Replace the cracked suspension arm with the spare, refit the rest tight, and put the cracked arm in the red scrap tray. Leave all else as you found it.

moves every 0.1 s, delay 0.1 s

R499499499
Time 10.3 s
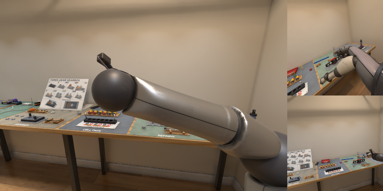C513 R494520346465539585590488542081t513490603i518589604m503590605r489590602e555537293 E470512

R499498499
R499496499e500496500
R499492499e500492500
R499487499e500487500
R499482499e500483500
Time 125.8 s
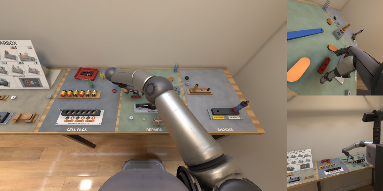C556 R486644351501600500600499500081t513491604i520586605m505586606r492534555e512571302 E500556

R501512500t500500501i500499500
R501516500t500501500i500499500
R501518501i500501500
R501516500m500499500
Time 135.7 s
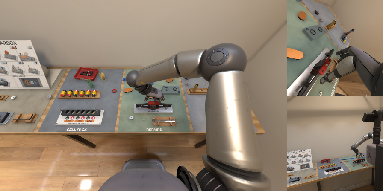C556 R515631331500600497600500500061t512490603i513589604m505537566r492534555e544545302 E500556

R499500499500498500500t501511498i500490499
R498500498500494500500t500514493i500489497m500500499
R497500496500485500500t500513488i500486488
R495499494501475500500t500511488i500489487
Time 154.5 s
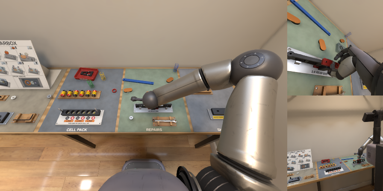C556 R515639331499600500534500594008t514525591i515554592m505537562r492534556e562547299 E500556

R498499499500430500500
R498499499501429500500
R498499499501429500500
R498499499501429500500
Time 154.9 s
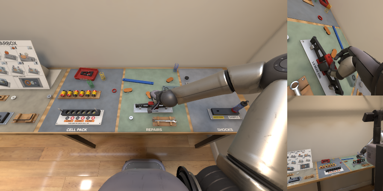C556 R514639332500600500455500589008t514525591i515554592m505537562r492534556e573543291 E500556

R497498499501430500500
R498498499500430500500
R498499498499430500500e470504518
R499500497499430500500
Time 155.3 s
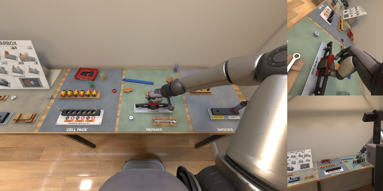C556 R513638332500600501404499529008t514525591i515554592m505537562r492534556e569538291 E500556

R499500497499430500500
R499499497499430500500e466520522
R499499497499430499500
R499499497499434499500
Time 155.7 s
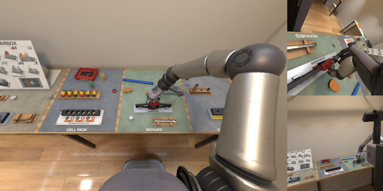C556 R513639331499600501414500450008t514525591i515554592m505537562r492534556e559543298 E500556

R498500497499453500500
R499502498499474500500
hold
hold
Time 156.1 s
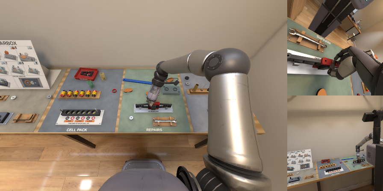C556 R514639331499600500450500414008t514525591i515554592m505537562r492534556e549548302 E500556

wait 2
Rt500504499i500495500
hold
Ri500495500
Rt501498500i501495500
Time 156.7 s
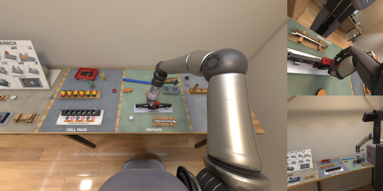C556 R513639331500600500451499413004t514527590i515551592m505537562r492534556e548549303 E500556

Rt501497500i501495500
Rt500497500i500495500
Rt500501499i500498498
Rt500505498i500497497m500500498r500500498
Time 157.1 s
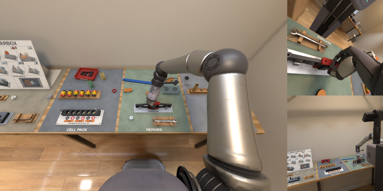C556 R513639331500600500451499413004t515525590i515547592m505537562r492534556e549549303 E500556

Rt500507497i501495496m500500497
Rt501505498i501496497r500500497
R500499499t501505499i501495498m500500497
Rm500500497r500500498
R500499499501513499500r500500498
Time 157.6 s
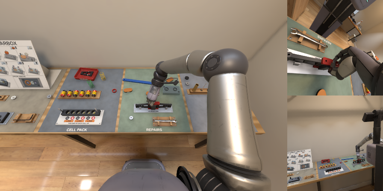C556 R513639331500600500450500413001t515528589i516547591m505537559r492534553e549549303 E500556

R500499499501534499500i501494497m500500497r500500498
R500499499500554500500r500500498
R500499500500565501500e534479482
R501499500500569501500t501506497i501494497m500500498r500500498
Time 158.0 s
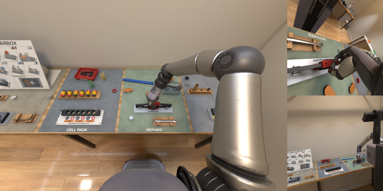C556 R514639331500600501421501439001t515528590i516546591m505537556r492534550e554546300 E500556

R500499500500570500500m500500498r500501498
R501499499500571500500
R501499499500571500500m500501498r500501498
R501499499500571500500
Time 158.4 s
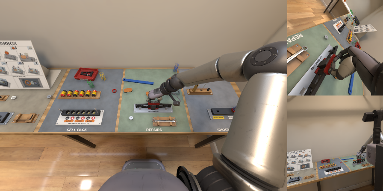C556 R514640331500600501401500515001t514528590i516546591m505537554r492535548e564539294 E500556

R501499498500570500500
R501499498500570500500e527522496
R501499497500570500500
R501499497500571500500
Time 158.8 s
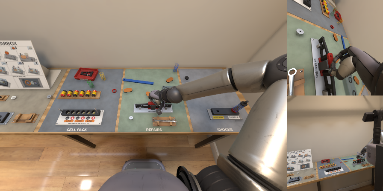C556 R514640332500600500443500582001t514528590i516546591m505538552r492535547e574541290 E500556

R500499497500571500500
R499499497501571500500e464514526
R499499497501570499500
R499499497501570499500
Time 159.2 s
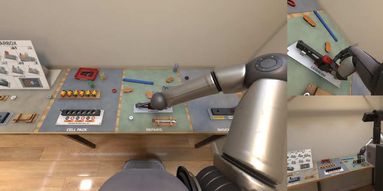C556 R515639331499600500522500598001t514528590i516546592m505538552r492535547e569547295 E500556

R498499497500570499500
R498499497500570500500
R498499498500570500500
R498499498500570500500
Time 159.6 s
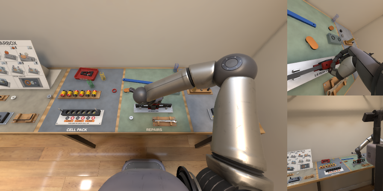C556 R515639331499600500586500551001t514528590i516546592m505538552r492535547e556552302 E500556

R497499498500570499500
R497499498500570500500
R497499499500570500500e496524505
R497499499500570500500
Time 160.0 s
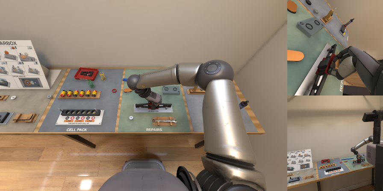C556 R515639330500600501596500472001t514528590i516546592m505538552r492535547e549559306 E500556

R498499499500570500500
R498499500500570500500
R498499500500570500500
R499499500500570500500
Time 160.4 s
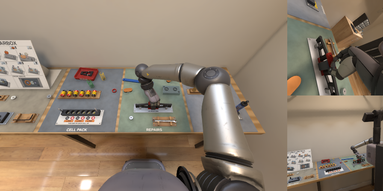C556 R514639330500600501546501411001t515529590i516546592m505538552r492535547e551566306 E500556

R499499500500570500500
R499499501499570500500
R499499500499570500500
R500499500500570500500
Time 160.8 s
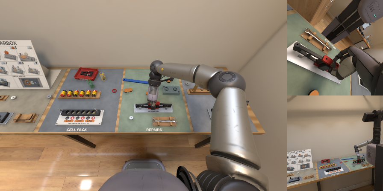C556 R514639330500600501467501405001t515529590i516546592m505538552r492535547e562568304 E500556

R500499500500570500500
R500499500500570501500
R500499500500570501500
R500499499500558501500
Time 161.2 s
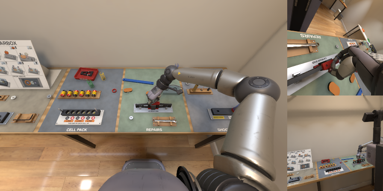C556 R514639331501600500409501459001t514529590i516546592m505538552r492535547e577565296 E500556

R500499499501537501500
hold
hold
hold
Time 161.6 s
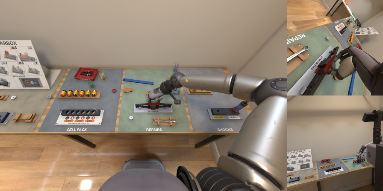C556 R514639331500600500400500500001t514529590i515546592m505538552r492535547e584560290 E500556

hold
R499498498t501504499i501495497r500501500
R499497498t500501500i500498499
Rt500499500i500501500r500499500
R499497499500496500500t500498500i500502500r500499500
R499498499500477500500t500496500i500503499
